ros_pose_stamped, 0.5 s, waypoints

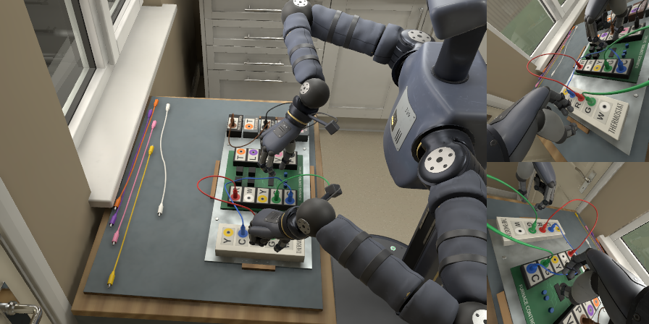R 415 46 104, 0 0 -100, 82 57 0, 17, tips 15 33 123, 23 64 125, 6 64 124, -10 41 65, -21 39 59. L 424 284 104, 0 0 -100, -82 58 0, 22, tips 15 -29 124, 23 -65 125, 6 -65 126, -10 -40 66, -22 -39 60. Base. Camera 445 889 977, 5 -70 -71, -100 -8 1
right_pose: {position: {x: 0.4150, y: 0.0458, z: 0.1039}, orientation: {x: 0.464, y: 0.886, z: 0.002, w: 0.001}}
right_gripper: {position: 0.0166}
right_thumb: {thumb_x: 0.0154, thumb_y: 0.0326, thumb_z: 0.1230}
right_index: {index_x: 0.0233, index_y: 0.0641, index_z: 0.1247}
right_middle: {middle_x: 0.0059, middle_y: 0.0644, middle_z: 0.1245}
right_ring: {ring_x: -0.0099, ring_y: 0.0406, ring_z: 0.0649}
right_little: {little_x: -0.0213, little_y: 0.0392, little_z: 0.0587}
left_pose: {position: {x: 0.4238, y: 0.2835, z: 0.1043}, orientation: {x: -0.460, y: 0.888, z: 0.000, w: 0.000}}
left_gripper: {position: 0.0216}
left_thumb: {thumb_x: 0.0153, thumb_y: -0.0288, thumb_z: 0.1240}
left_index: {index_x: 0.0234, index_y: -0.0653, index_z: 0.1251}
left_middle: {middle_x: 0.0064, middle_y: -0.0655, middle_z: 0.1256}
left_ring: {ring_x: -0.0099, ring_y: -0.0402, ring_z: 0.0662}
left_little: {little_x: -0.0216, little_y: -0.0392, little_z: 0.0598}
base: {forward: 0.0000, left: 0.0000, turn_left: 0.000}

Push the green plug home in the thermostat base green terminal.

right_pose: {position: {x: 0.4219, y: 0.0811, z: 0.0977}, orientation: {x: 0.466, y: 0.885, z: 0.003, w: 0.000}}
right_gripper: {position: 0.0219}
right_thumb: {thumb_x: 0.0154, thumb_y: 0.0281, thumb_z: 0.1239}
right_index: {index_x: 0.0243, index_y: 0.0657, index_z: 0.1252}
right_middle: {middle_x: 0.0069, middle_y: 0.0658, middle_z: 0.1249}
right_ring: {ring_x: -0.0102, ring_y: 0.0399, ring_z: 0.0655}
right_little: {little_x: -0.0217, little_y: 0.0395, little_z: 0.0586}
left_pose: {position: {x: 0.4294, y: 0.2479, z: 0.0977}, orientation: {x: -0.459, y: 0.888, z: -0.001, w: 0.000}}
left_gripper: {position: 0.0221}
left_thumb: {thumb_x: 0.0148, thumb_y: -0.0281, thumb_z: 0.1247}
left_index: {index_x: 0.0234, index_y: -0.0655, index_z: 0.1257}
left_middle: {middle_x: 0.0061, middle_y: -0.0661, middle_z: 0.1257}
left_ring: {ring_x: -0.0103, ring_y: -0.0403, ring_z: 0.0657}
left_little: {little_x: -0.0215, little_y: -0.0386, little_z: 0.0599}
base: {forward: 0.0000, left: 0.0000, turn_left: -0.001}
